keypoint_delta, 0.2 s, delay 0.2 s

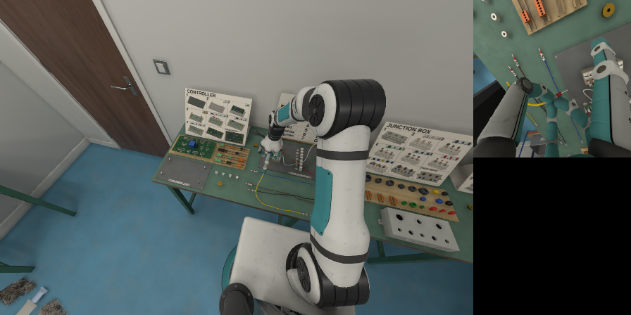R 170 760 508, -3 100 -8, 100 3 -3, 5, tips 0 -9 132, 94 -31 143, 7 9 133, -7 9 133, -94 -30 143. Base. Camera 1760, 0 83 55, 100 0 0

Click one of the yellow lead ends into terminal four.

R536573517500500505489500496t500502498i500500500m497496497r503497497l500500500 B500500500
